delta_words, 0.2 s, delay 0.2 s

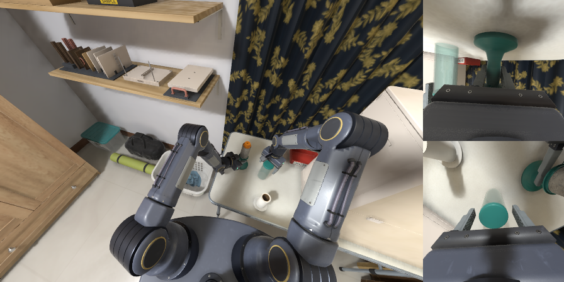R 324 717 412, 0 100 0, -57 0 82, 84. L 205 780 501, 77 45 44, -50 0 87, 31. Base. Camera 842, 0 77 64, 100 0 0

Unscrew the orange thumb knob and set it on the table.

R left 10 up 63 away 7 cw 17 close 20 L right 1 down 2 tipaway 0 close 31 B500500500
